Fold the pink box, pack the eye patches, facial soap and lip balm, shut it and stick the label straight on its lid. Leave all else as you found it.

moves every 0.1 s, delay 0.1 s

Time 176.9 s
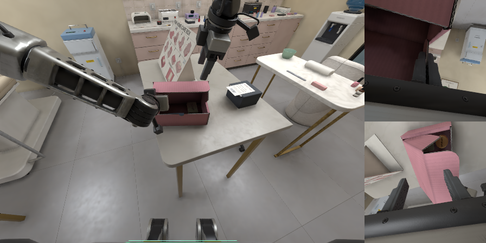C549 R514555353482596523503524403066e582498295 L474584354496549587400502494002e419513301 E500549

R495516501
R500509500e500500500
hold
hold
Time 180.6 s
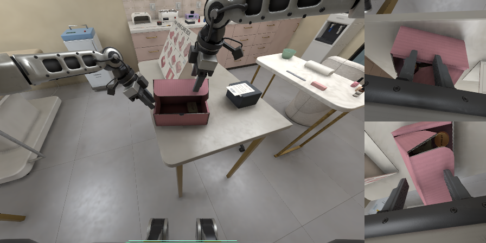C549 R511567354482595523504524403065e578502299 L469594355548588502496500600030e402533296 E500549

R500519502
R500519501
R500519500
R500519500
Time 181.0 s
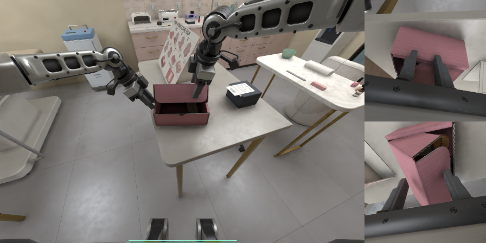C549 R511575354482596523504524403066e578505301 L469594355548588502496500600030e402533296 E500549

R500519499
R500519499e498503502
R500518498
R500517497499500500500
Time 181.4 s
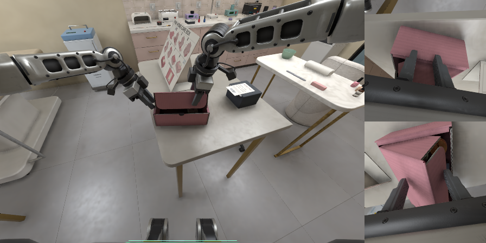C549 R511583353482596523504524403066e577507302 L469594355548588502496500600030e402533296 E500549

R500517495495500500500
R501516494488500500500
R501512493478500499500
R501509491471500498500
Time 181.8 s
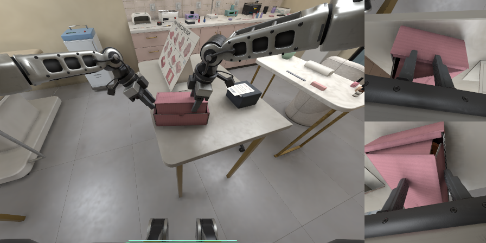C549 R511588350482597516503517402066e577511303 L469594355548588502496499600030e402533296 E500549

R500507492474500499500
R500506494482500500500
R499504496490500500500
R499500498 L498507500
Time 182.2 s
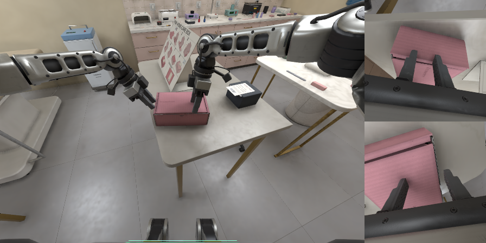C549 R512591348483597483503483401066e569520307 L469594355548588502496500600030e402533296 E500549

R499489498 L496496500
R499477499 L494484500
R500470500 L494472500
R500473500 L495472499
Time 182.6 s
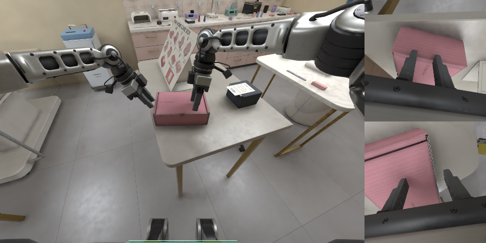C549 R511586346484596479503480402066e569518306 L468591354547588502496500600030e402531295 E500549

R500485500 L497484500e498488497
R500496500 Le500493499
hold
hold
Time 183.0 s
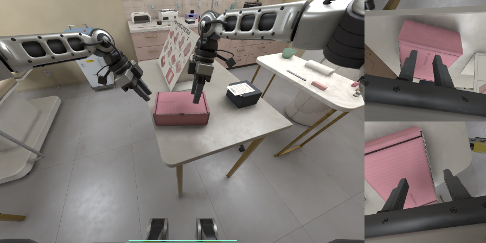C549 R511578346483596479503479402066e569515306 L466583354547588502496500600030e401526294 E500549

hold
hold
R500501500
R500502500
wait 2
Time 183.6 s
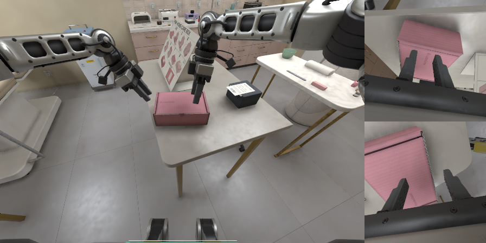C549 R511579347483596479503479402066e569515306 L466583354547588502496500600030e401526294 E500549

R501498500500501501464 L500498499500498501470
R510486501498509508500 L499488497498486505500
R520476503496519515500e540495488 L497477496496474509500
R529481504494528521500 L497471495495469512500
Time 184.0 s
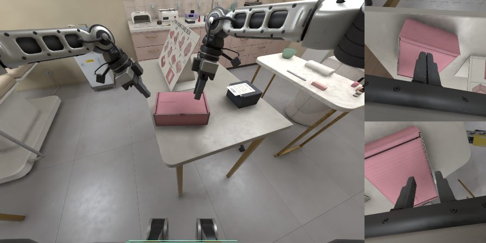C549 R514575347474594479495477403029e573515305 L466580354542591506482502598000e401524293 E500549

R534493505493533525500 L497471494495467512500
R536500506492535527500 L497472494495467512500
R536501505492536528500 L497473495495470511500
R536501505492536528500 L498484497497481507500
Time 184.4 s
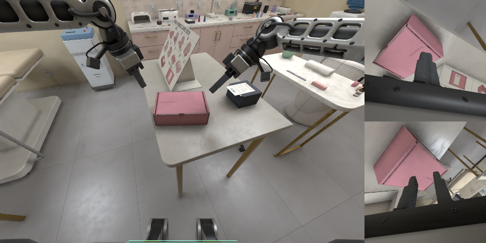C549 R529572349433574494461458418030e599520294 L464567351519597514438501578000e403510291 E500549

R536502506492535527500e543525454 L499495499
R534504507493535527500e534521455
R532506507493535527500e527522456
R530509507493534526500
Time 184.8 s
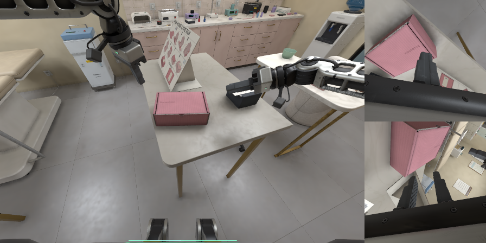C549 R544573352414542530448430450030e619532274 L464564351514598514429500571000e406506292 E500549

R527511508493532525500 L500500500
R522511507494526520500
R516510505496520514500
R511508504497516511500
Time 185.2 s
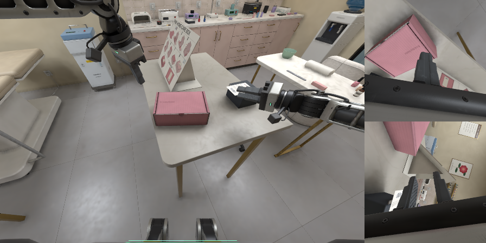C549 R555577355425520563460411479030e625542260 L464564351514598514430500571000e406506292 E500549

R510508504497515511500
R510509504497515512500
R509509504497514511500
R508508505497513510500e493531487
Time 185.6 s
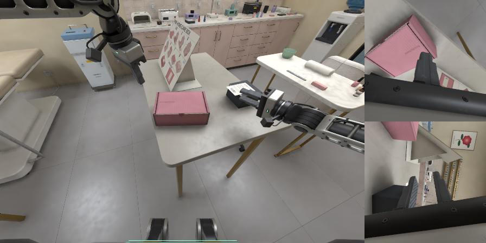C549 R559581357439511578472404492030e626551254 L464564351514598514430500571000e406506292 E500549

R508508505497513510500e488539484
R508508504498513510500
R509509503498513510500
R512514507498513509500
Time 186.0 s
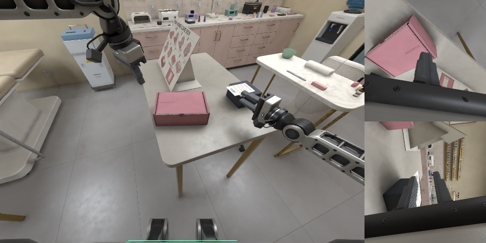C549 R562585358453507588486401500030e620569246 L464565351514598514430500571000e406506292 E500549

R510522514498513509500
R505521514498510507500
R501511507499505503500
hold
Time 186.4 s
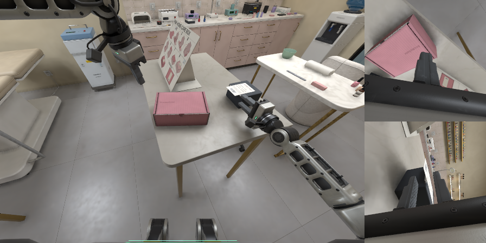C549 R565593363467505594498400505030e603590241 L464565351514598514430500571000e406506292 E500549

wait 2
R500500500
R500500501
R497500510
R493501520
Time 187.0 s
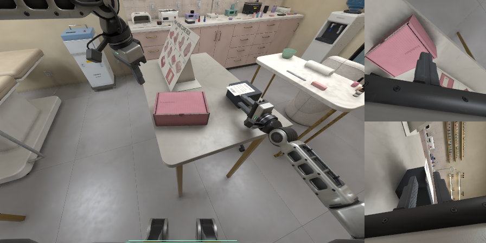C549 R565593364467505594498400505030e602591241 L464564351514598514430500571000e406506292 E500549

R491501524
R492501522
R496500513
R499500504
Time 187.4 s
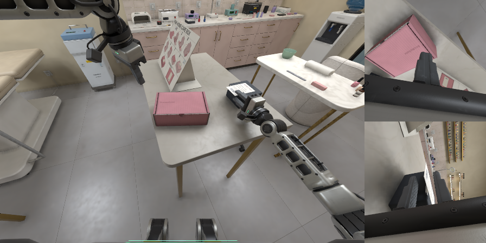C549 R562593373467505594498400504030e598592251 L464565351514598514430500571000e406506292 E500549

hold
R500500500
R500500500500500500470
hold
hold
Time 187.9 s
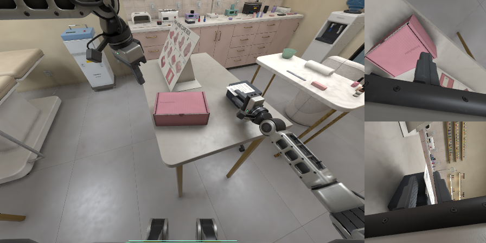C549 R562593374467505594498400505021e598592252 L464564351514598514430500571000e406506292 E500549

hold
R500500500
R499493500
R498484499
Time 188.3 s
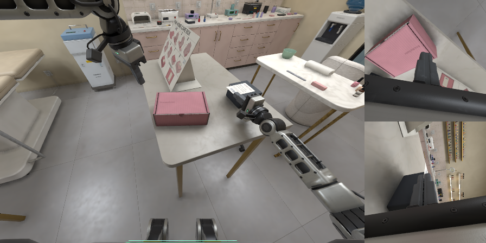C549 R562593374467505594498400504000e598592252 L464564351514598514430500571000e406506292 E500549

R497475499
R497470499500499500500
R491467496499495501500e504496506
R483467492499489502500e517485508
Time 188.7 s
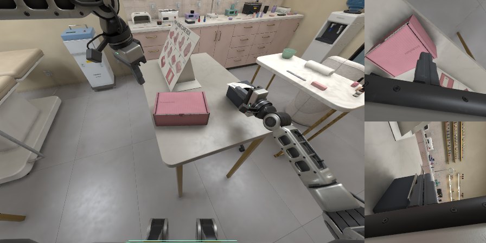C549 R561583373467505594498400505000e595593252 L464564351514598514430500571000e406506292 E500549

R477477490499485502500e530474509
R476491489499484502500e537465509
R479499489498484501500e528470508
R480500489498485501500e508488506
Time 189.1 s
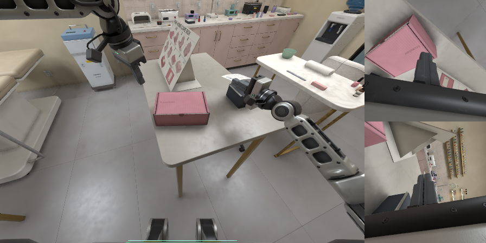C549 R552573369449506586500400506000e606583256 L464564351514598514430500571000e406506292 E500549

R473499487498481502500e490508506
R459499481497472504500
R448498475497464505500 L503502504
R444498472498461505500 L514507518500499500500
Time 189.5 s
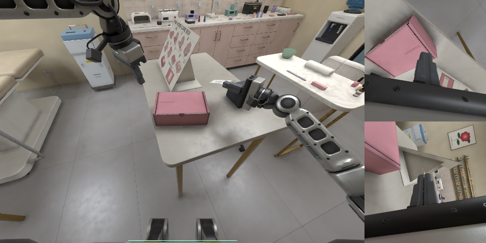C549 R539573363424507565500401511000e604584260 L464564351514598514430500571000e406506292 E500549

R445500473497461505500 L524513530501499500500
R450504475497464504500e467495538 L528515535501499500500
R458509478498470503500e469494532 L528514535502498500500
R475520486498482502500e477499518 L528514535
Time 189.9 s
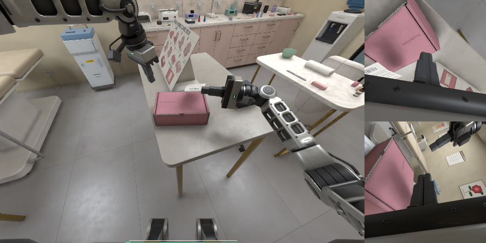C549 R515574351401501513500401515000e589585275 L473569362513598515429499570000e418510299 E500549

R490525494499493500500 L525513530502499500500
R499516499 L515507517
hold
R499500500500500500500
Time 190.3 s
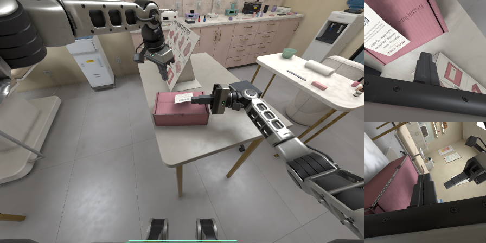C549 R508581347400500496500401516000e582585280 L482574373513598517427498569000e433515305 E500549

hold
hold
hold
L500500500
R501499500
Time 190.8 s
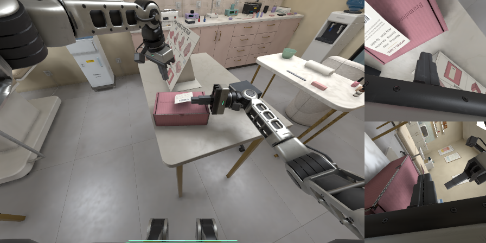C549 R508581347400500496500401516000e582585280 L482574374513598517427498569000e433515306 E500549

hold
hold
R501506499 L509506500
R501511497 L518512500
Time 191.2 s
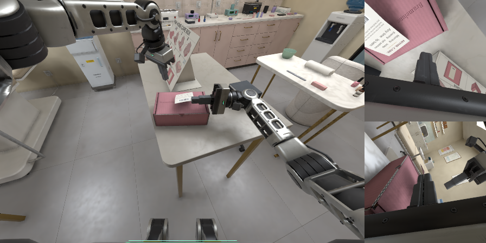C549 R509581347400500496500401516000e583585280 L483574374513598518427498569000e433515306 E500549

R502512497 L522514499
R501510498 L522513499
R501509499 L522513499
R501507499 L522513500
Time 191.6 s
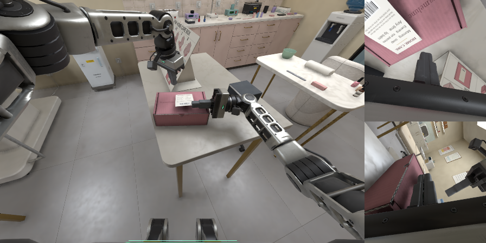C549 R509586346400500496500401516000e582587278 L492580373513598517427498569000e440519307 E500549

R500506499 L521513500
R500505500 L520514499
L512518499
L504522500
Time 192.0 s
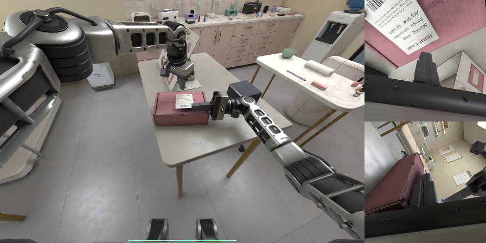C549 R509589346400500496500401516000e582587278 L501586373513598517427498569000e448523308 E500549

L500519501
L500512500
L500505500
hold
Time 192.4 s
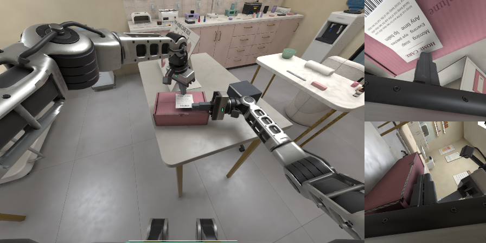C549 R509589346400500497499401516000e582587278 L502592373513598518427497569000e450527308 E500549

L499505500
hold
R500500499500499500510
R500499500500499500509
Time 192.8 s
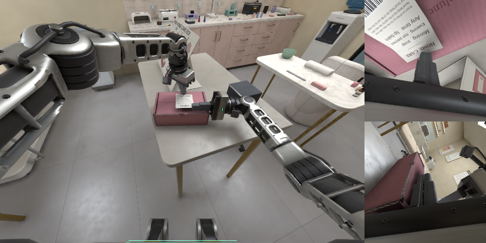C549 R509589346400500497499401516000e582587278 L502592373513597518427498569000e450527308 E500549

R500502499
hold
R500500498
R500500493
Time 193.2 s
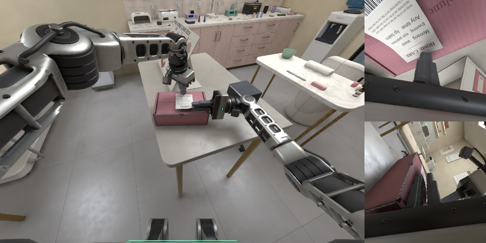C549 R509588346400501496499401515007e582587279 L502592373513597518427498569000e450527308 E500549

R502501488
R506499488501500498500
R512498493503500494500
R520497509506499488500
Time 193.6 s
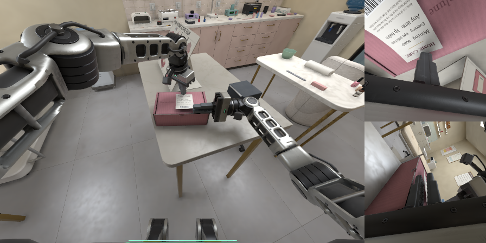C549 R511588342400503496496401514008e585588275 L501592373513597518427497569000e450527308 E500549

R525498524508498483500
R521502534509498481500e504469531
R515508537508499483500e495470531
R507513524505500490500 L499504500
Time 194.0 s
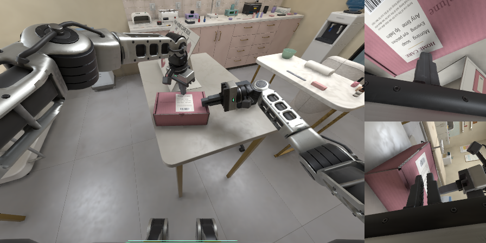C549 R520588353404528496472404502008e589579283 L501592373513597518427497569000e449527308 E500549

R501517508502500496500 L499503500
R500513501 L500502500
L497502500
L484502501
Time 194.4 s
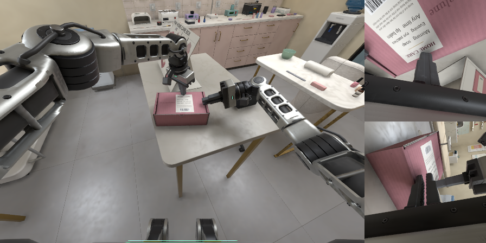C549 R522591357406533496467406498006e586575288 L501593373513598518427497569000e450527309 E500549

L474502501
L491502501
L519502501
L538502500
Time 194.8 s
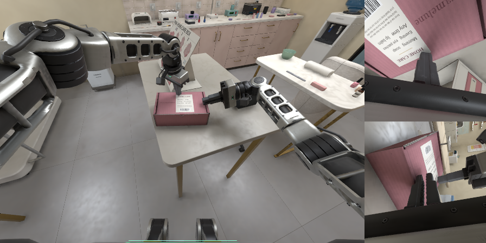C549 R522591357406533497467406498006e587575288 L497593373513598518427498568000e444526309 E500549

L536502499
L508502494
L480502488e466483501
L463502486e453481500
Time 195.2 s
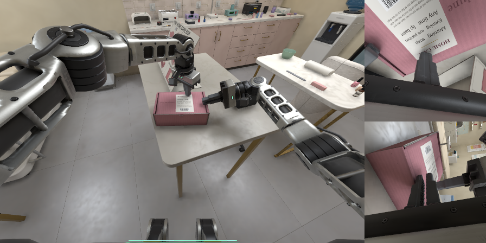C549 R521591357406533496467405498006e586575288 L505593371513598518427497569000e453528308 E500549

L465502485
L492502487
L521502489
L538502489
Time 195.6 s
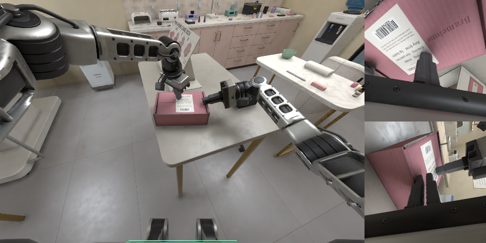C549 R522591357406533497467406498006e587575288 L498593365513598518427497568000e439521308 E500549

L535502489
L508502488
L479502488
L463502488
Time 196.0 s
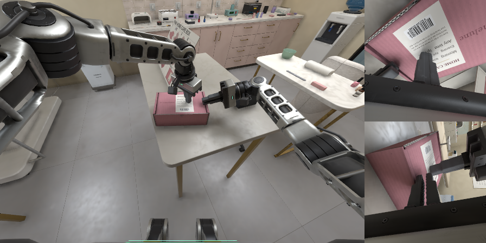C549 R521591357406533496467405498006e586575288 L505593359513598518427497569000e445521308 E500549

L467502488
L494502488
L522502488
L538502487
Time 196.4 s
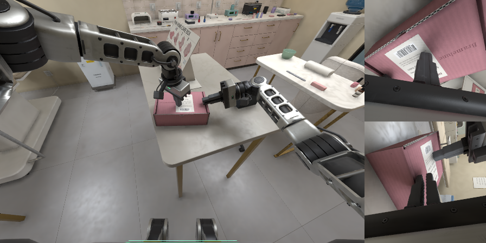C549 R522591357406533496467406498006e587575288 L498593354513598518427497568000e433517306 E500549

L535502488
L509502491
L480501495
L464501498e470490494
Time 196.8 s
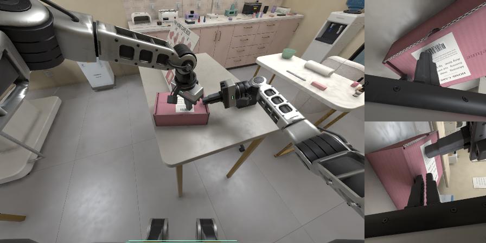C549 R521591357406533497467406498006e586575288 L506593349513598518427497569000e440517307 E500549

R499507500 L465499499500500500500e470491493
R499494500 L477489500
R499481500 L489480501
R500481500 L497484500
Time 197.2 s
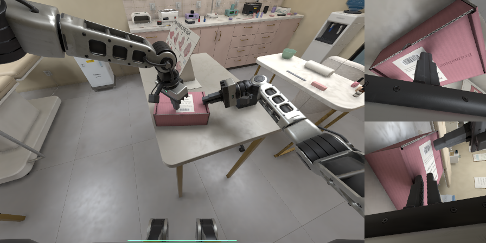C549 R521589356406534496466406499008e587575288 L494590348513598518427497569000e428513304 E500549

R500492499 L500494499
hold
hold
hold
